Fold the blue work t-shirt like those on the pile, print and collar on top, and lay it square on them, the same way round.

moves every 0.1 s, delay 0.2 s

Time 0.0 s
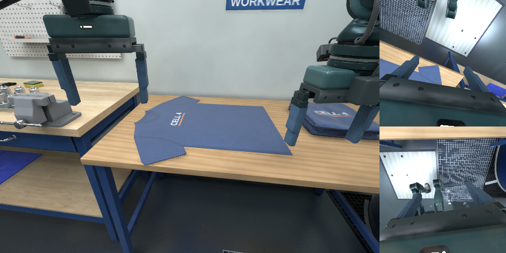C528 R560543319500600500600500507110e607490262 L463526327500600500400500492110e408505290 E496528

hold
B504500498
B514501493
B528502485
B541502478
B553502472
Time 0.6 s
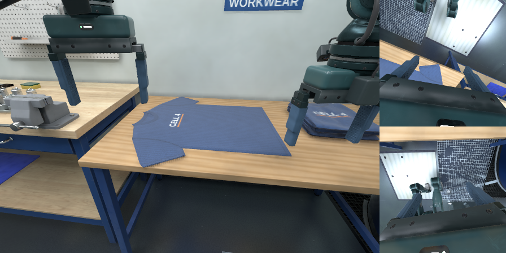C528 R560543319500600500600500507110e607490262 L463526327500600501400500492110e408505290 E496528

B561502467
B564502465
B565502465
B562502467
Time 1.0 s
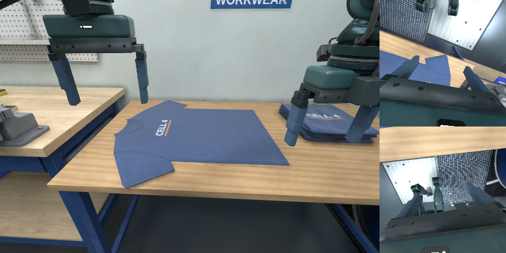C528 R560543319500600500600500507110e608490262 L463526327500600500400500492110e408505290 E496528

B556502470
B547502475
B535502481
B521501488
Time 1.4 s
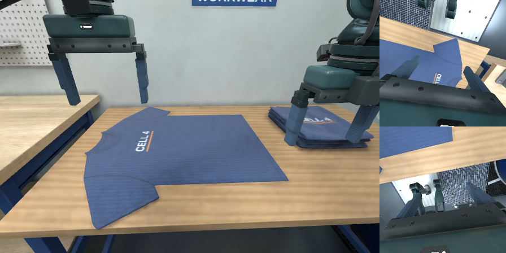C528 R560543319500600499600500507110e607490261 L463526327500600500400500492110e408505289 E496528

hold
hold
hold
hold
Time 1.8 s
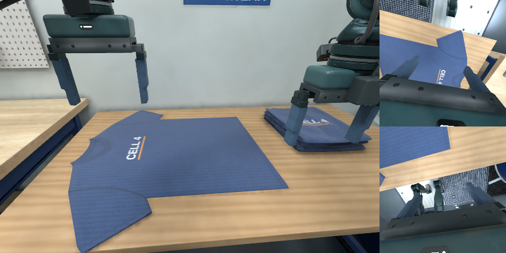C528 R560543319500600499600500507110e607490262 L463526327500600500400500492110e408505290 E496528

hold
hold
hold
R500497500 L500497500
R500491500e500491500 L500491500e500491500
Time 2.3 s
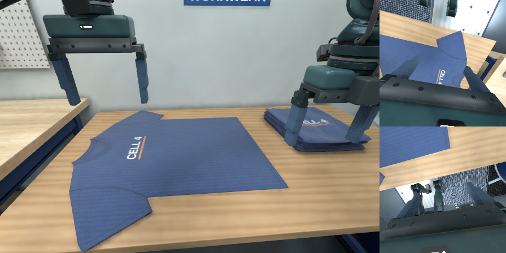C528 R560543319500600500600500507110e607490262 L463526327500600500400500492110e408505290 E496528

R500483500e500482500 L500483500e500482500
R500476500e500477500 L500476500e500476500
R500474500e499477500 L500473500e502476500
R500474500e499477499 L500474500e502477500
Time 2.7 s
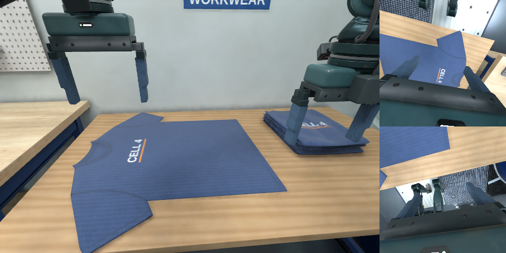C528 R560542319500600500600500507110e607490262 L463525327500600500400500492110e408505290 E496528

R500477500e500478500 L500478500e500478500
R500479500e500478500 L500479500e500478500
R500480500e500479500 L500479500e500479500
R500480500e500480500 L500480500e500480500
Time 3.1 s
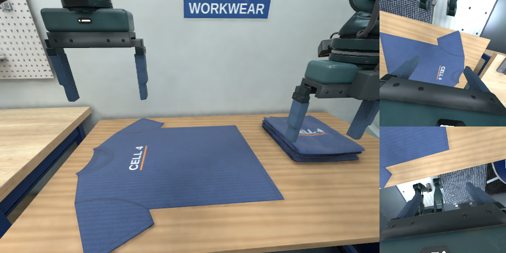C528 R560541320500600500600500507110e607491261 L463524327500600500400500492110e409506290 E496528

R500480500e501480500 L500480500e500480500
R500485500e501481501 L500485500e498482500
R500492500e502487501 L500492500e497488501
R500498500e501495500
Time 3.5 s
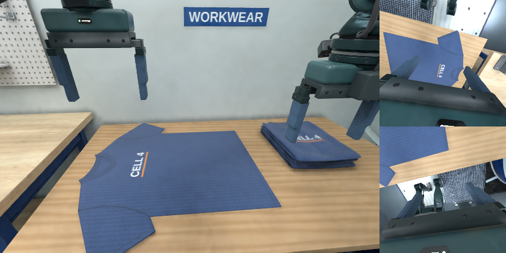C528 R560542319500600500600500507110e607490262 L463525327500600500400500492110e409505290 E496528

hold
hold
hold
hold
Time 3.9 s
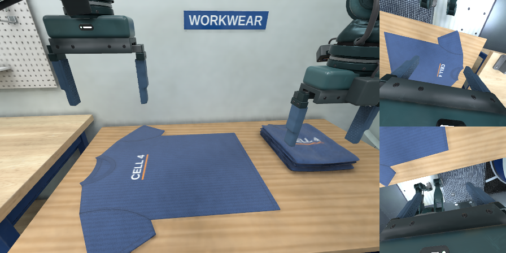C528 R560543319500600500600500507110e607490262 L463526327500600500400500492110e408505290 E496528

E504513
E511534
E517554
E518555
E512539
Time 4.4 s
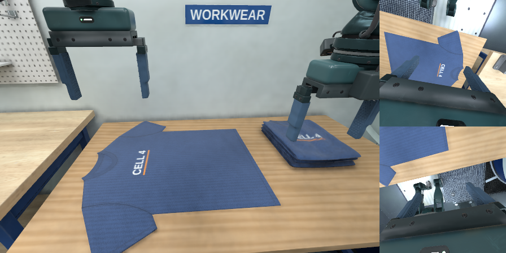C531 R561542319500600500600500506110e608489260 L465525328500600500400500494110e409504291 E496531

hold
hold
hold
hold
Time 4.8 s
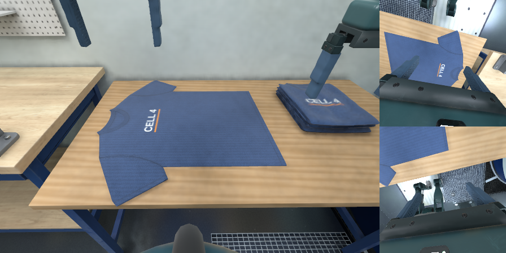C542 R566538317500600500600500500110e609485256 L471521332500600500400500500110e413501299 E500542

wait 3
R502499500500501500500
R506498501500504501500
R512497501501508503500
R518497501501512504500
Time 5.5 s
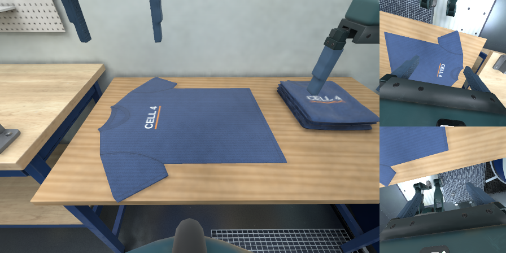C542 R567538317500600500600500499110e610486255 L471521332500600500400500500110e413501299 E500542

R524496501502515505500e512508486
R528496501501518506500e513510483
R532497501501522508500e516514481
R536500500500524510500e518519480
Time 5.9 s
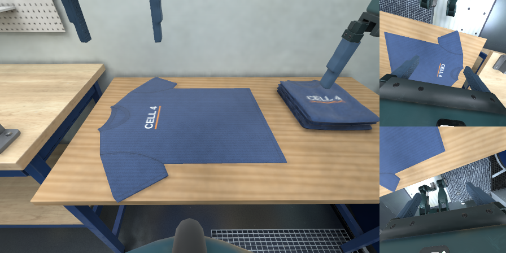C542 R575537317494600502598507481110e615489250 L471521332500600500400500500110e413501299 E500542

R539502498500526512500e520523479
R541506497498528514500e520528479
R541512496497529516500e520533481
R538519496495529517500
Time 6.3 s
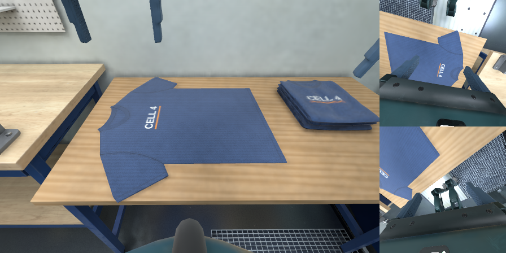C542 R590537317479598507583521448110e623499241 L471521332500600500400500500110e413501299 E500542

R534524497493528518500
R530530499491527519500
R523536503489524519500e513545499
R516542507488521518500e510546505
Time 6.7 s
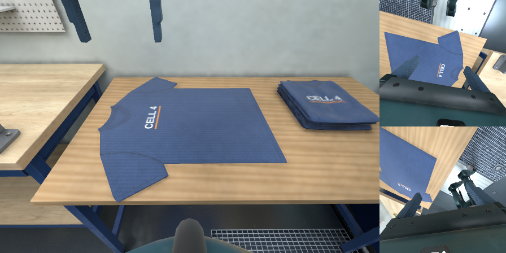C542 R604544316462592512552532421110e629512236 L471521332500600500400500500110e413501299 E500542

R509546511487518516500e507546511
R501547516487515513500
R493548521487512510500e500542524 Le500500500
R485547525488508506500e496537528
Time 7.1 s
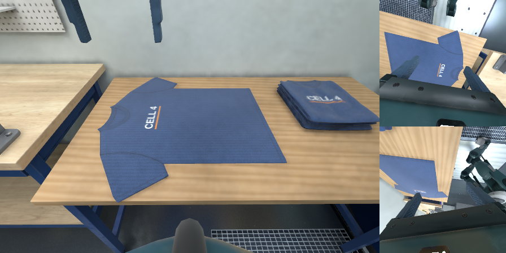C542 R611562319441580513513525404110e634536240 L471521332500600500400500500110e413501299 E500542

R478544530489505503500e493530536
R472542532489503500500e489527541
R470533532491501496500e487517541
R467528532491500493500e484511543
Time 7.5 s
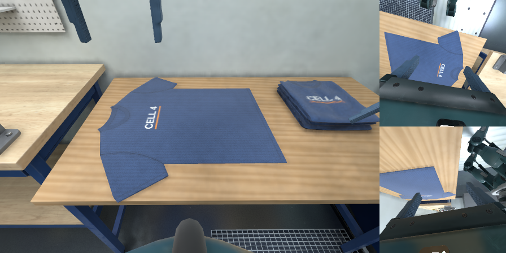C542 R604581330435576506501509400110e631549254 L471521332500600500400500500110e413500299 E500542

R468521532493499490500e482504544
R468516531494498488500e480499542
R471510530496498487500e479492541
R475505528498498485500e479486538
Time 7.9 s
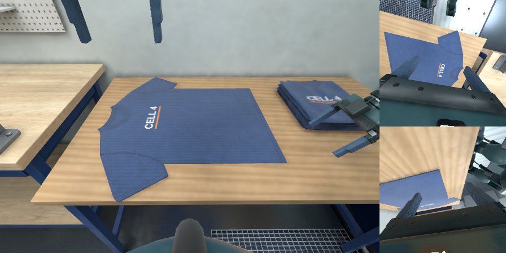C542 R592591342442581497502497400110e626552268 L471521332500600500400500500110e413501299 E500542

R479500527499499484500e479482533
R483496526501500483500e479481530
R487492525502500483500e479480526
R490489522503500484500e481478522
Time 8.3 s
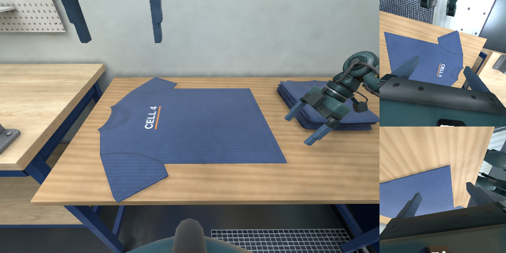C542 R582594353460591491504492400110e617547284 L471521332500600500400500500110e413501299 E500542

R494488520503500485500e482480518
R496487518503501487500e483480514
R498487515503501488500e485482512
R499488513504501490500e488486510
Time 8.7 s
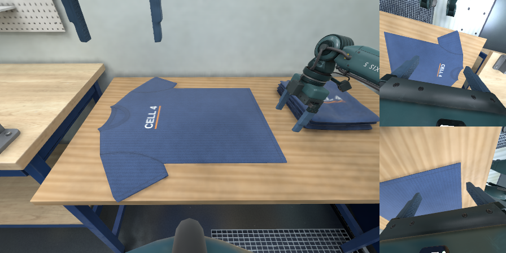C542 R577590363482598494502495400110e609539294 L471521332500600500400500500110e413501299 E500542

R500489510503501492500e491489506
R501493507502501494500e494493503
R500496504e496496502
Re498497501
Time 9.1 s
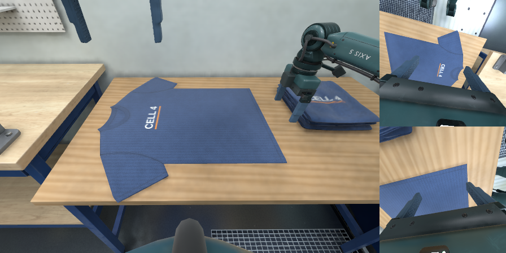C542 R577585369497600499500499400110e603533298 L471521332500600500400500500110e413501299 E500542

hold
hold
hold
hold
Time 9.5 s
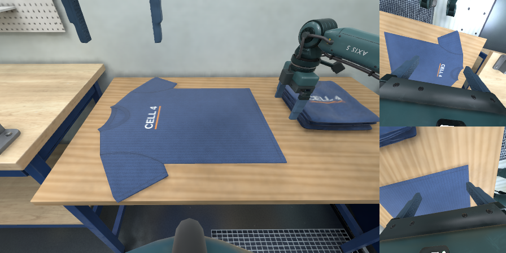C542 R577584370500600500499500400110e602531299 L471521332500600500400500500110e413501299 E500542

hold
R500500499
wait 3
R500504500501500500497 L493513506500493500497e491499495
R500508500501500500504 L485526511500487500494e483498490
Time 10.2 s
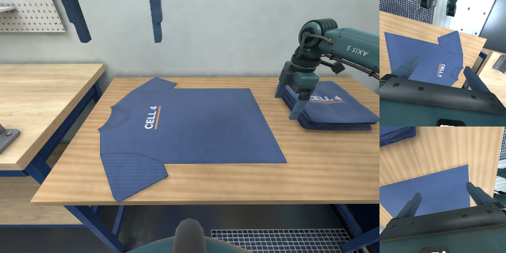C542 R577584369500600500499500400110e602531299 L471521332500600500400500500110e413501299 E500542

R500510500 L480534514500483500500e480498488
R500509500500500500497 L480533514500483500497e483502491
R501510500 L481533514500483500500e485509496
R501510500500500499497 L481532514500484500497e486513499
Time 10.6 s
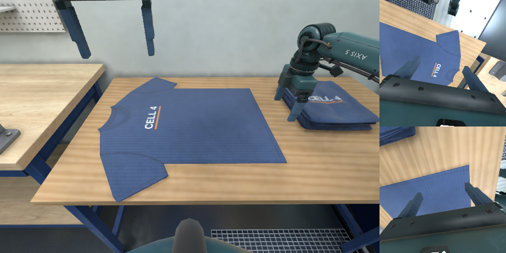C542 R577587369500600500499500400101e603533299 L465532336500600500402500481101e406501295 E500542

R500510500 L481533514500483500500
R499509500500500500497 L481532514500483500497
R500510500 L481532514500484500500
R500509500500500500496 L481532514500484500497
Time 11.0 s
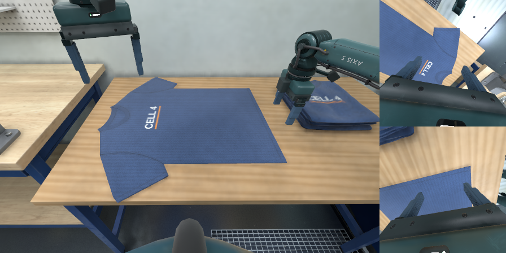C542 R577591369500600500499500400095e603534299 L457546342500600500409500458095e401506295 E500542

R500510500 L481533514501483500500
R500510500500500500497 L481533514501483500496
R500510500 L481532514500484500500
R500509500500500500497 L481533515500483500497e495510500
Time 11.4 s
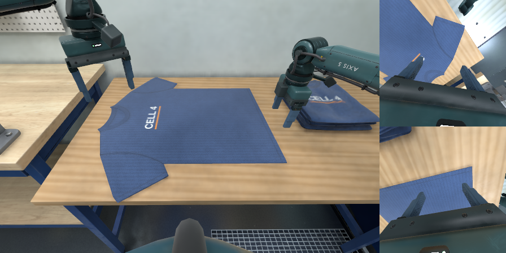C542 R577595369500600500499500400088e603536299 L449559348500600500422500438088e397513295 E500542

R500509500 L481532514500483500500e495511500
R500509500500500500497 L481532514500484500497e496514502
R500510500 L481532514500484500500e496513501
R500510500500500500497 L481533514501483500497
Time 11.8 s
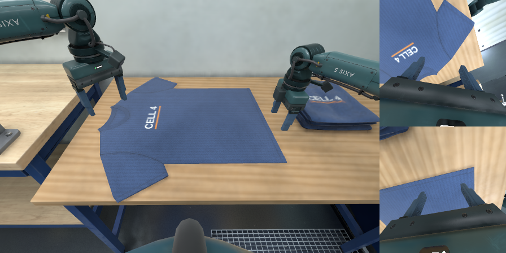C542 R577599369500600500499500400082e603538299 L441573354500600500439500421082e395518295 E500542

R501510500 L481533514501483500500
R500509500500500500497 L481533514500484500497
R500510500 L481533514500484500500
R500510500500499500497 L482532514500483500497
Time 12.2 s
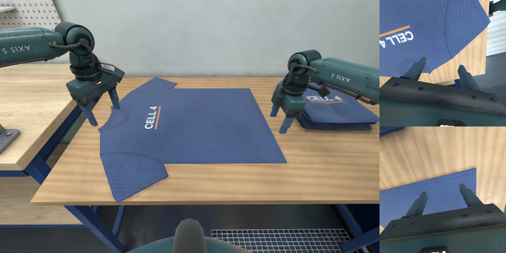C542 R577603369500600500499500400076e603539299 L433586360500600500459500409076e394524297 E500542

R500509500 L482532514500483500500
R500509500500500500497 L481533514500484500497
R500510500 L481533514501484500500
R500509500 L482530513501485500500
